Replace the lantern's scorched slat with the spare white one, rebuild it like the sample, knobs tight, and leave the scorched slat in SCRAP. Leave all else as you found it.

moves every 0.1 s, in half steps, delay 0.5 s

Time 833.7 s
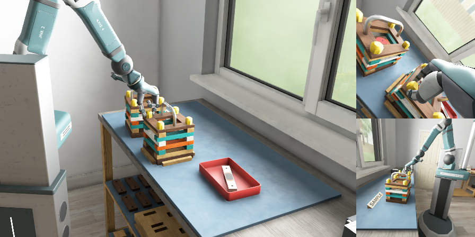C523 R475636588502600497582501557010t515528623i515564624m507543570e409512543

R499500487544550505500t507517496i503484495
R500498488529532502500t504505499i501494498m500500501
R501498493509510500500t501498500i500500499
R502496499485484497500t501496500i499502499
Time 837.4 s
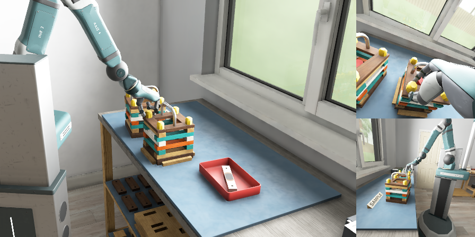C523 R476636587496596526598499518014t509526623i516567625m507543566e409512541

Ri500499499
hold
R499500503492482493500i500498499
R497500506472450479500
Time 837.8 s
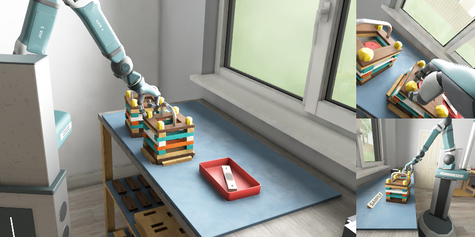C523 R476636588498600505589500545014t509526623i515567625m507543566e409512542

R493500508461426467500t506508502i500504501m499500508
R488502507458420457500t507506500i501496500m499500507
R489502504468438463500t506513497i502488497m500501502
Rt504516494i502482495m500500497
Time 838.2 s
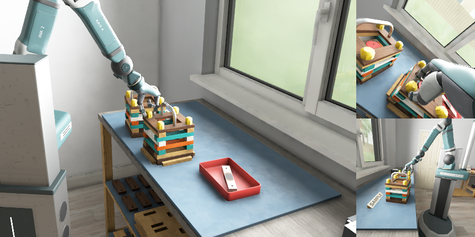C523 R476636588498600504588500547014t509526623i515567624m507543566e409512542

R499500503497494495500t502513496i502486496
Rt502516495i502485495m500500497
R501498502507512508500t502518494i502483494m500500497
R504498500516536525500t502521493i502481493m500500497
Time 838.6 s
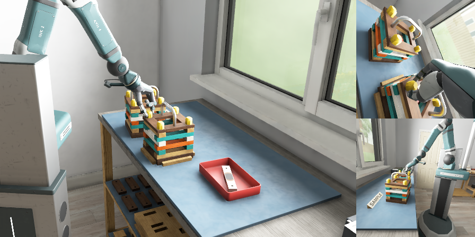C523 R475636588528594483553499585012t513528624i516567625m506543572e408512543

R508496498525554534500m500500497
R509496495530560534500i503482494
R508498493533562527500t507521493m500501498
R505498493536562524500
